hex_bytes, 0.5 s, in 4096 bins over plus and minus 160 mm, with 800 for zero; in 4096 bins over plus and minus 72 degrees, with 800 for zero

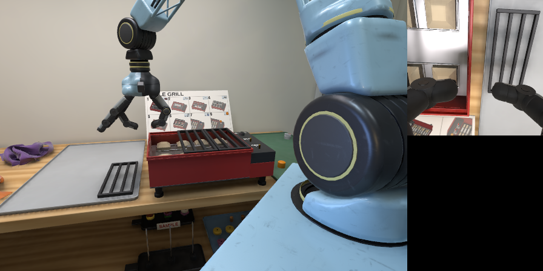R -192 185 680, 0 100 0, -98 0 -21, 40, tips 0 -33 158, 30 124 157, 0 30 160, -30 122 160. Base. Camera 372, 0 30 95, 100 0 0

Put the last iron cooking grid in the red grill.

762BDCB347EB802803BC8800800800800800800800800800800800800800800800
